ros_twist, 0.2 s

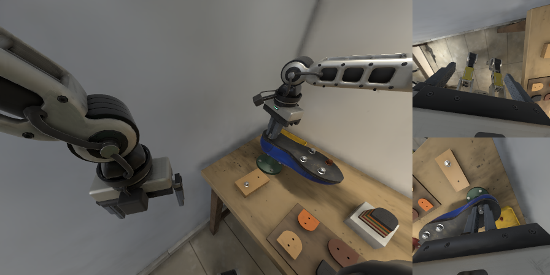R 448 -324 164, 0 0 -100, 99 11 0, 13. L 271 68 182, 0 0 -100, 0 -100 0, 110. Base. Camera 122 -18 492, 72 -15 -67, -21 -98 0

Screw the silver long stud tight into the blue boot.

right_twist: {linear: {x: 0.003, y: 0.004, z: 0.000}, angular: {x: 0.00, y: 0.00, z: -1.75}}
right_gripper: {position: 0.000}
left_twist: {linear: {x: 0.000, y: 0.000, z: 0.000}, angular: {x: 0.00, y: 0.00, z: 0.00}}
left_gripper: {position: 0.110}
cmd_vel: {linear: {x: 0.000, y: 0.000}, angular: {z: 0.00}}
